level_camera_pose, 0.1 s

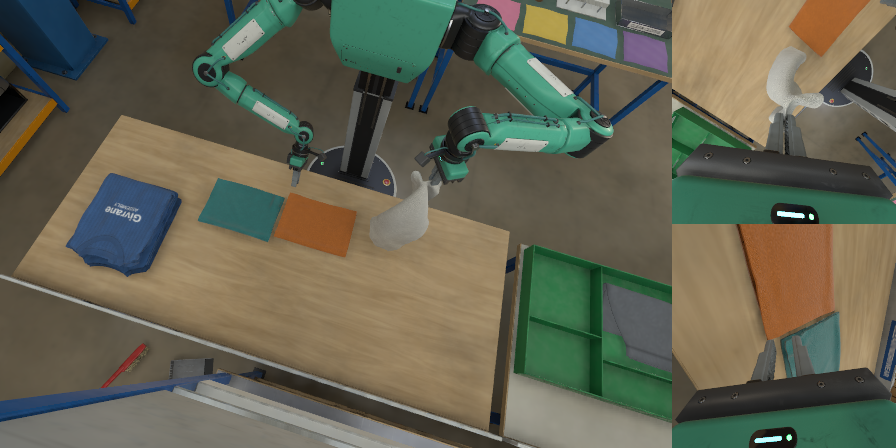R -71 1235 675, -16 81 -56, -22 -58 -78, 23. L 324 785 453, 0 100 -2, -22 2 97, 4. Base. Camera 2123, 7 93 37, 100 -8 0
R482809419484581444478442422023 L581696363500600498478502597004 B500500500

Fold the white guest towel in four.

L576690370500600500478500597000
